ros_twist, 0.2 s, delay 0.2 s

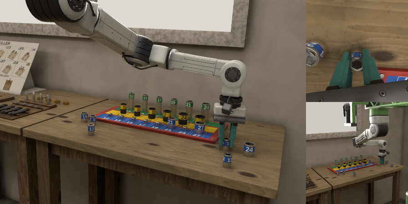R 676 -365 13, 0 0 -100, -26 97 0, 22. Base. Camera -248 -522 356, 88 40 -24, 42 -91 4

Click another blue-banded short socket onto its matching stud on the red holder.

twist: {linear: {x: 0.027, y: 0.119, z: 0.118}, angular: {x: -0.01, y: -0.01, z: -0.02}}
gripper: {position: 0.000}
cmd_vel: {linear: {x: 0.000, y: 0.000}, angular: {z: 0.00}}
